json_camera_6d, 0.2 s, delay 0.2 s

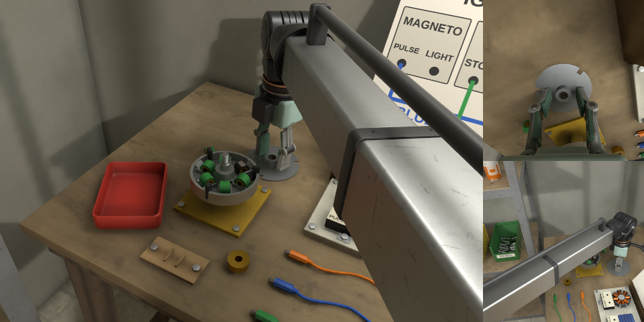R 57 -11 758, -5 78 63, 64 51 -58, 44. Base. Camera 481, 5 -78 -62
{"arm": {"position": [0.057, -0.011, 0.758], "rotation": [0.770, -0.369, 0.521, 0.636, 0.510, -0.579], "gripper": 0.044}, "base": [0.000, 0.000, 0.000]}

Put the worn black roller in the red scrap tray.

{"arm": {"position": [0.057, -0.018, 0.753], "rotation": [0.770, -0.369, 0.521, 0.636, 0.510, -0.579], "gripper": 0.044}, "base": [0.000, 0.000, 0.000]}
